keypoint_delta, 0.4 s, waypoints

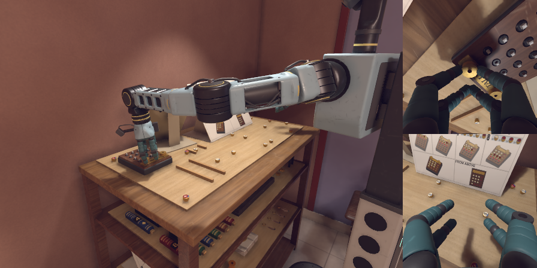R 391 268 1221, -76 61 24, 30 0 95, 48, tips 19 -32 131, 19 32 131, -19 32 131, -19 -31 131. L -180 352 768, 14 99 3, -17 -1 99, 18, tips 18 17 130, 19 -18 131, -19 -5 130, -19 5 130. Base. Camera 418, 0 33 95, 100 0 0

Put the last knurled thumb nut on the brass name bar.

R500499500502502505499502496t500500500i500500500m500500500r500499500 L500501499514500442463500489t500478489i500533481m500530478r500470479 B500500500
